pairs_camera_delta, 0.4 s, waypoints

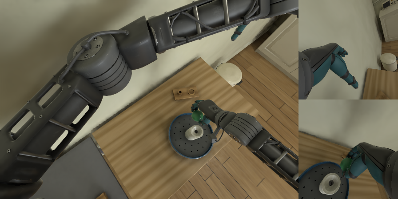R 214 71 646, -7 38 92, -32 -89 34, 44, tips 16 17 124, 24 76 125, 6 76 125, -10 42 56. L 279 -251 467, 4 19 98, -23 96 -17, 96, tips 15 12 123, 21 -106 124, 4 -106 125, -13 -107 122. Base. Camera 1614, 0 -36 -93

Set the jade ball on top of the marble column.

R: position x=+2 y=+51 z=-21 rotation rx=+1.5 ry=-2.9 rz=-17.1 grip=-15 thumb thumb_x=+0 thumb_y=+13 thumb_z=-2 index index_x=-1 index_y=-7 index_z=-1 middle middle_x=+0 middle_y=-6 middle_z=-2 ring ring_x=+0 ring_y=+0 ring_z=+1 | L: position x=+0 y=+0 z=+0 rotation rx=-0.1 ry=-0.1 rz=+0.1
